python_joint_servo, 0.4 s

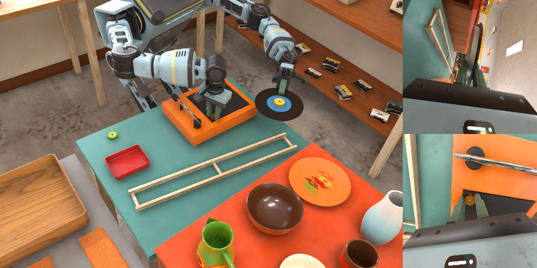R joints 137 40 -98 78 -81 92 118, 612 -280 75, 0 0 -100, -99 -16 0, 24. L joints 117 9 -92 45 10 28 -14, 765 -73 133, 43 -90 -1, 1 0 100, 13. Torso joints 299. Camera 1231 -1098 1030, -44 54 -72, 75 66 3
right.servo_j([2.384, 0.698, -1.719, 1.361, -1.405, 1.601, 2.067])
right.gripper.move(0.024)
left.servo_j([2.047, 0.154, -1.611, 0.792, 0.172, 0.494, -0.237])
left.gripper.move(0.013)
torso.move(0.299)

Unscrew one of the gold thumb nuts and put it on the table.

right.servo_j([2.348, 0.701, -1.659, 1.360, -1.440, 1.631, 1.172])
right.gripper.move(0.000)
left.servo_j([2.040, 0.154, -1.598, 0.792, 0.175, 0.497, -0.250])
left.gripper.move(0.000)
